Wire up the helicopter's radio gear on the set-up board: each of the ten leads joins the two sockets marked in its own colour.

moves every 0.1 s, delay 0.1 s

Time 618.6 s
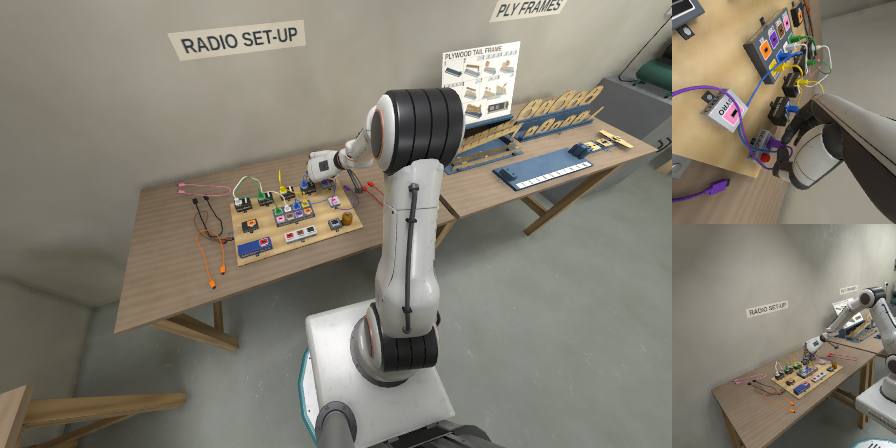C554 R486664436500574567402512487000t524553655i526582657m509562605r486557594l470555584e527542322

R502501498t500504499
R502503498t500504500
R501505498t501503498i501495498
R501507499i501494497m500500497r500500498l500500498
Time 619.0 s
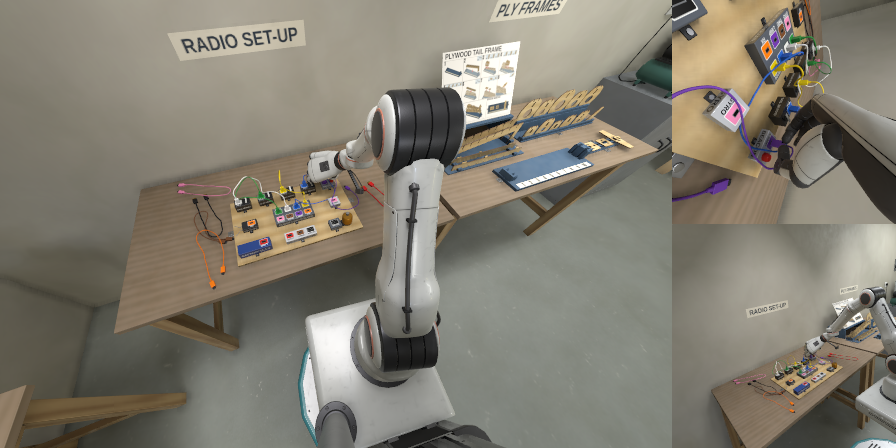C554 R487664436500574568402512487000t524556655i525583657m509562605r486557594l470555584e527542323

R501508499r500500497
R501507499t502505498i501494498m500500496r500501496l500501497
Ri501494498
R501503499
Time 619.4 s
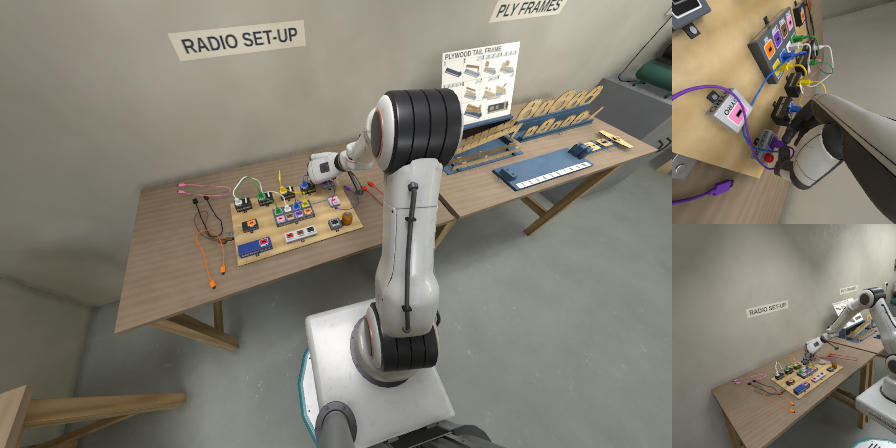C554 R487665436500574568402512487000t523554654i526582656m509562602r486557591l469556582e527543324

R501499499t502507498i501493497m500500498r500500498l501500498
R501497499
Rt502508496i501492496m500500498r500500498
R501498499
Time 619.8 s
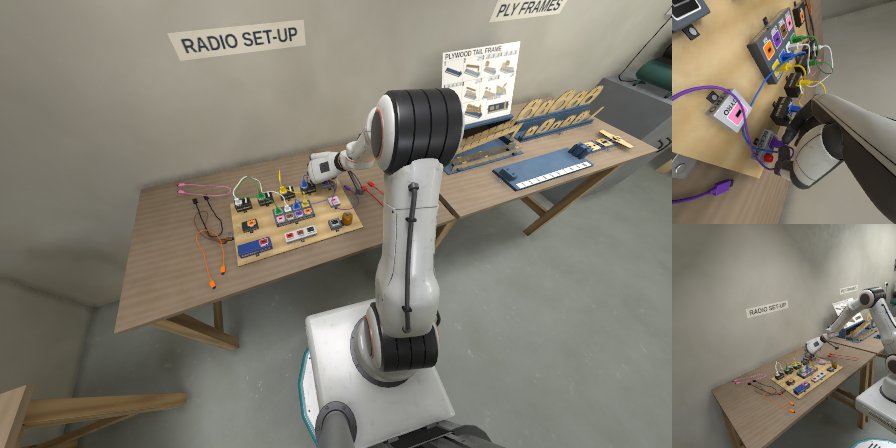C554 R487665436500574567402512487000t523554655i526582657m509562600r486558588l470556580e527543323

Rt502509496i502490496m500500498r500501499l500500499
hold
Rt502510495i502489495m500500498r500501498l500501499
Rt502511494i502488494m500500497r500501497l500501498
Rt502512494m500500496r500501496l501501497
Rt502510495i502490495m500500496r500501496l501501497
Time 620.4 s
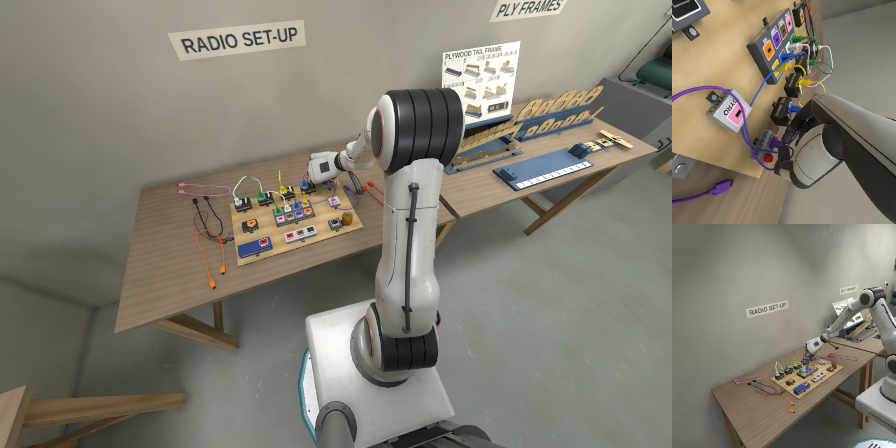C554 R487665436500574567402512487000t523555655i525582657m510562595r486559585l469557577e527542323

R501498499t502508496i502491496m500501496r499501496l500501497
R501496499t502507496i502492496m500501497l500501497
Rt501506497i501493497m500501497r499501498l500501498
hold
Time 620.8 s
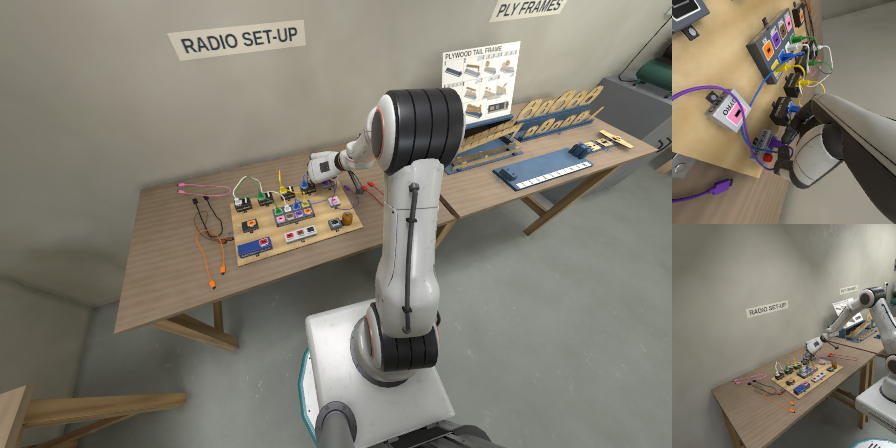C554 R487665435500574567402512487000t524555655i526582658m510563591r485560581l469559573e527542322

R501497499t501505497i501494497r500501499
hold
hold
Rt500503498i501495497m500500501r500500501l500500501
R501499499t500498499i500499498m499499507r500497504l500500503
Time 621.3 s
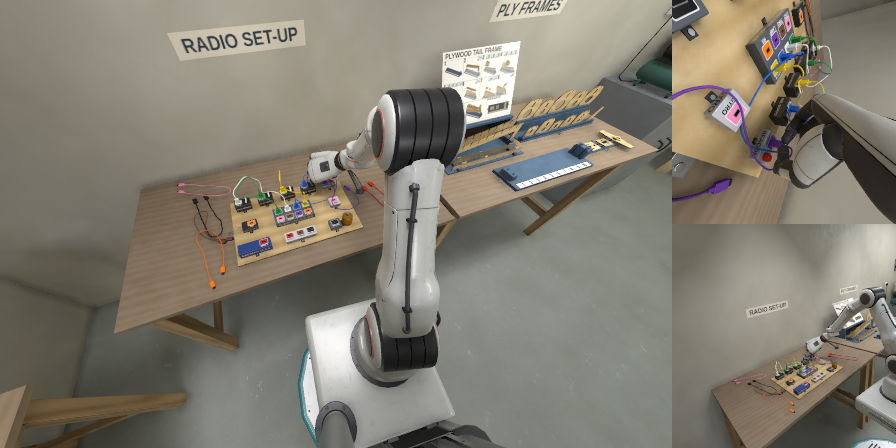C554 R487664436500574567402512487000t525555655i526582658m510564589r486561580l469559573e527542322

Rt499493500i499504499m499498512r500499507l501498506
Rt500491501i499505500m499501511r500498511l501496510
Rt500493500i499505500m500500509
Rm500499505r500499506l501498504
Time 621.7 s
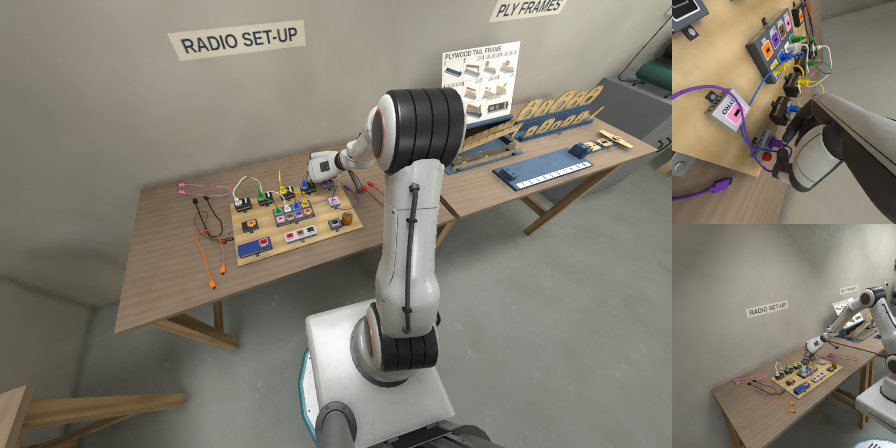C554 R487664436500574567402512487006t524548655i525587657m509563601r486558590l469556581e527542322

Rm500500502l501500502
Rm500500501
R500499498
Ri500499500
R500497494
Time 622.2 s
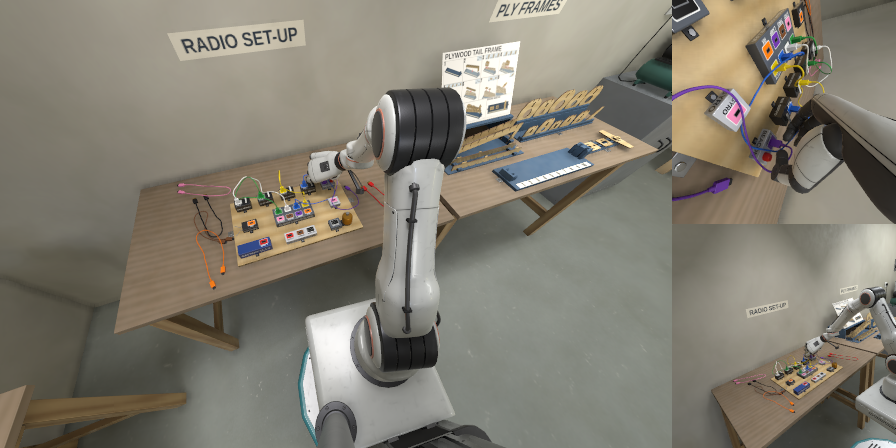C554 R487664435500574567402512487008t524545654i525588657m509562605r486558594l470555585e527542322

R500494489
R500489484
R500482480
R501477483
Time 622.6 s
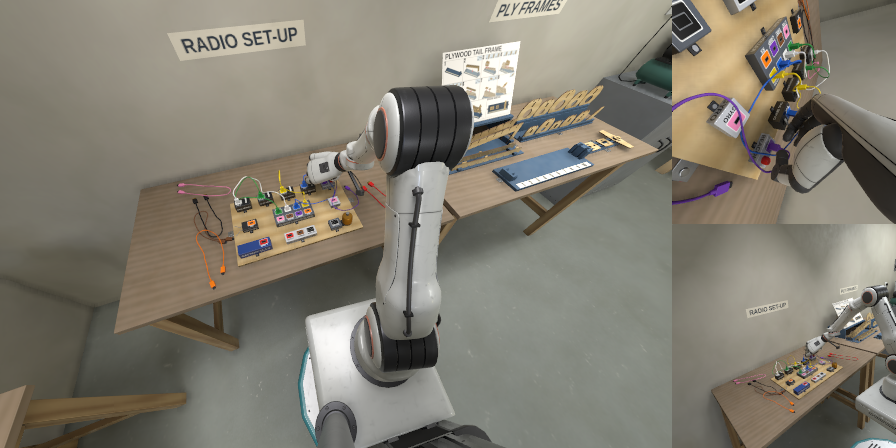C554 R487661430500574568402512487008t524545654i525588657m509561605r486558594l470555585e527538315

R501474492
R501473498
R500472500
R501477500500501500500
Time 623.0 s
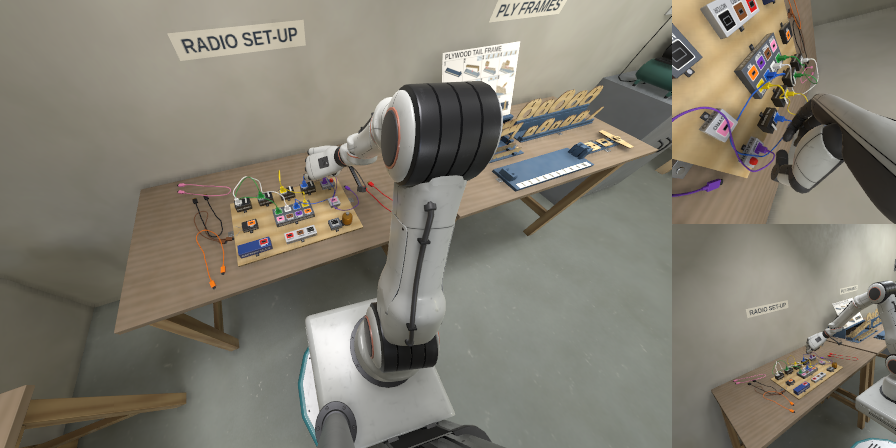C554 R487651427500574568402512487008t524545654i525588657m509561605r486558594l470555585e528535309

R501489500
hold
hold
hold
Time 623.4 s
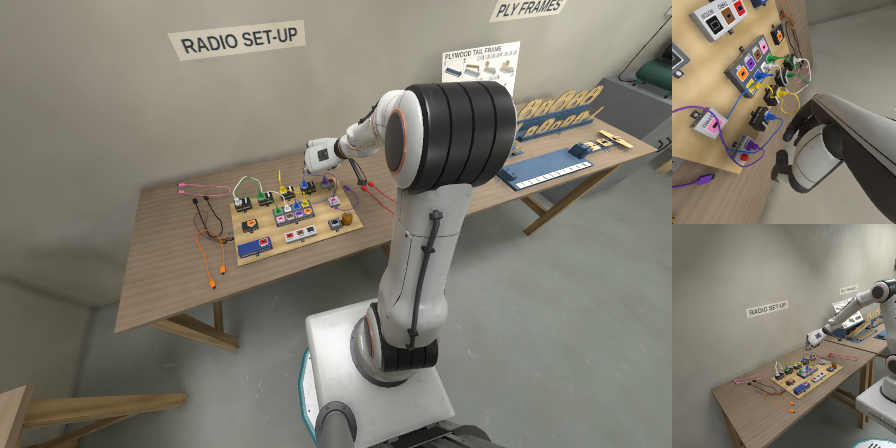C554 R487645427501574568401512488008t524545654i525588657m509561605r486558594l470555585e528534306

B500502500
B502510500
B504522500
R498499499 B505534500
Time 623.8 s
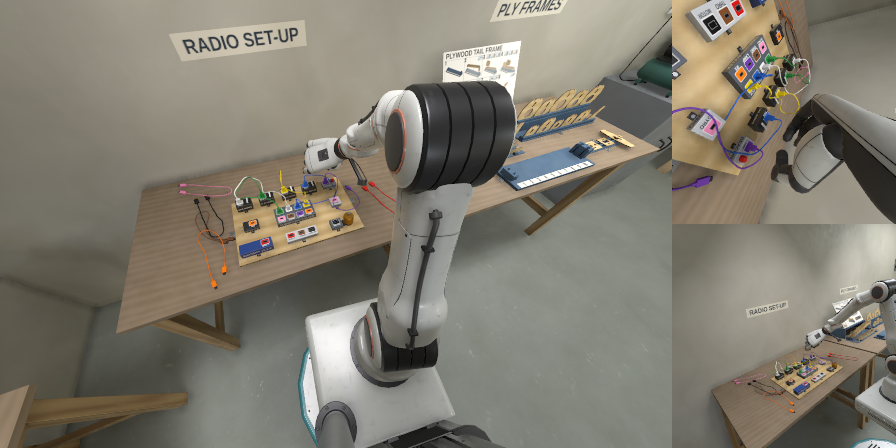C554 R487645427500574568401512488008t524545654i525588657m509561605r486558594l470555585e528534306

B506543500
B508550500
B509557500
B510561500
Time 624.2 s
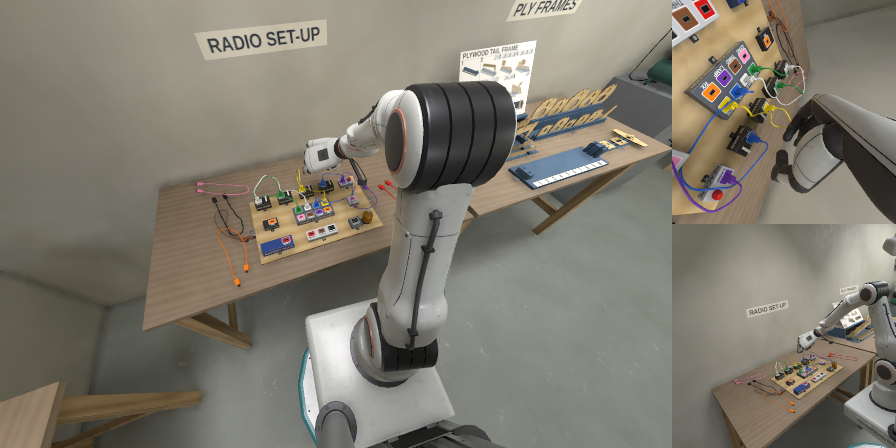C554 R487645427500574568401512488008t524545654i525588657m509561605r486558594l470555585e528534306

B510564500
B510564500
B510562499
B509557499
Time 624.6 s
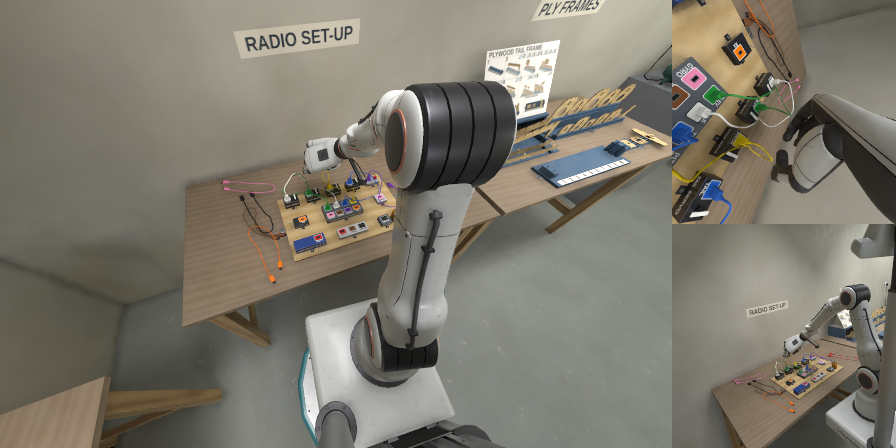C554 R487645427501574568401512488008t524545654i525588657m509561605r486558594l470555585e532534306

B508551500
B507543500
B506534500
B504524500
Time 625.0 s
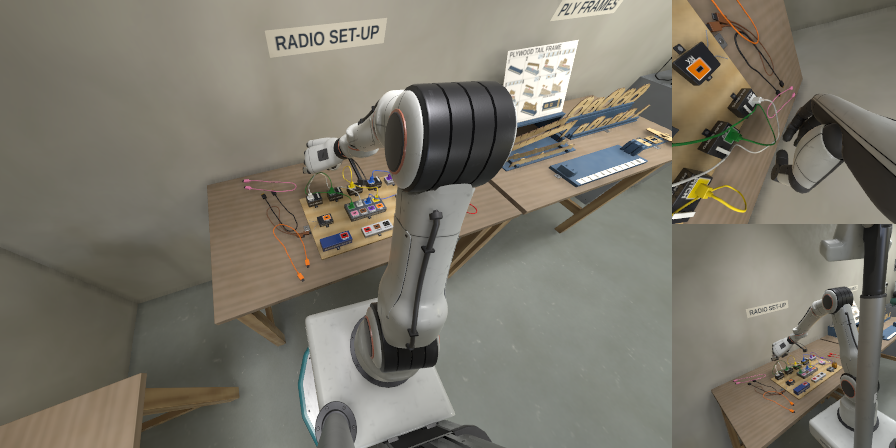C554 R487645427501574568402512488008t524545654i525588657m509561605r486558594l470555585e530534306

B502513500
hold
hold
hold
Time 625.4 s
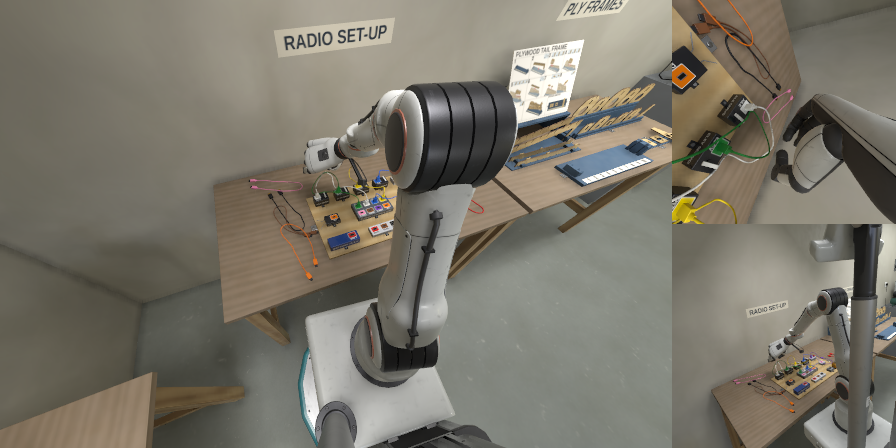C554 R487645427501574568401512488008t524545654i525588657m509561605r486558594l470555585e528534306

hold
hold
hold
hold
R510506500498505502500
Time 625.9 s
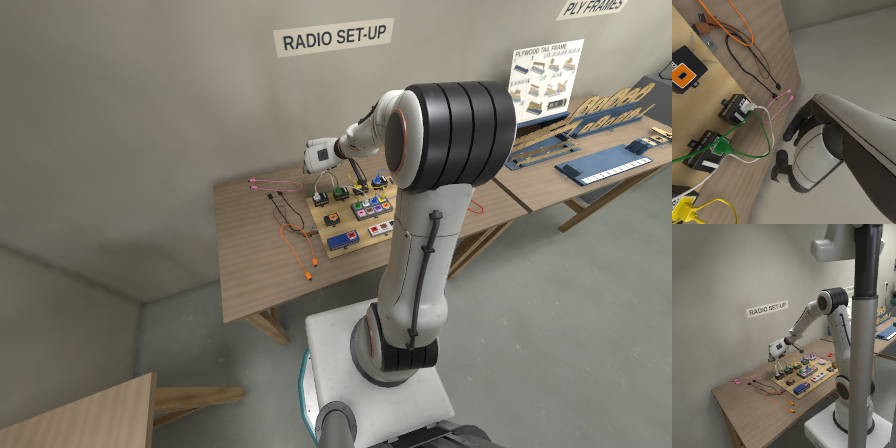C554 R487645427501574568401512488008t524545654i525588657m509561605r486558594l470555585e528534306

R522512501496511504500
R537511503494519507500
R550506505492526509500
R556502506490529510500
